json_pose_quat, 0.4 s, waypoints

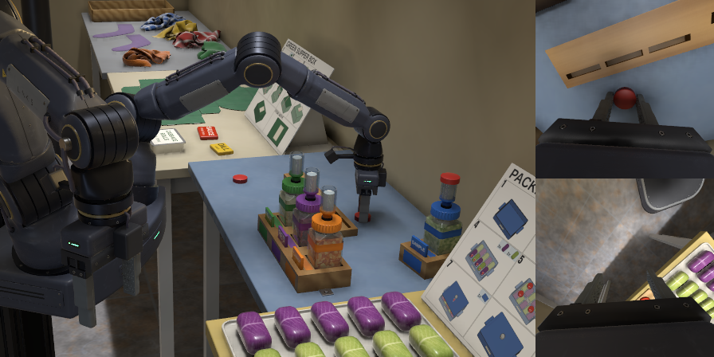R 353 -502 237, 0 0 -100, 24 97 0, 76. L 590 335 15, 0 0 -100, -18 98 0, 39. Base. Camera 727 -1217 742, -22 90 -39, 97 25 3
{"right": {"position": [0.353, -0.502, 0.237], "rotation": [0.000, -0.119, -0.993, 0.000], "gripper": 0.076}, "left": {"position": [0.590, 0.335, 0.015], "rotation": [0.001, -0.088, 0.996, -0.001], "gripper": 0.039}, "base": [0.000, 0.000, 0.000]}

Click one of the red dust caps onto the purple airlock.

{"right": {"rotation": [-0.002, -0.118, -0.993, -0.003]}, "left": {"position": [0.590, 0.333, 0.027], "rotation": [-0.001, -0.087, 0.996, 0.002], "gripper": 0.027}, "base": [0.000, 0.000, -0.001]}
